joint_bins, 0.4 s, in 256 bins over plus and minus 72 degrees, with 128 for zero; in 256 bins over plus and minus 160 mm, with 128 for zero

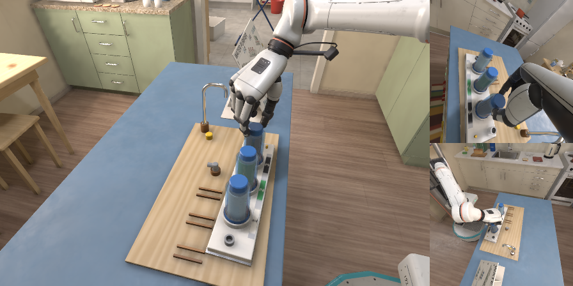R joints 39 27 73 7 99 -128, 598 -267 174, 0 -1 -100, 61 80 0, 23, tips 21 36 176, 22 98 178, 9 62 105, -14 57 94, -30 55 85. Torso joints 366. Base. Camera 543 294 606, 22 -72 -66, -96 -28 -2

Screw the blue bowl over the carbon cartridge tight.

128 125 132 131 122 135 8 130 144 124 130 112 124 128 127 123 128 128 124 129 129 123 128 128 128 128
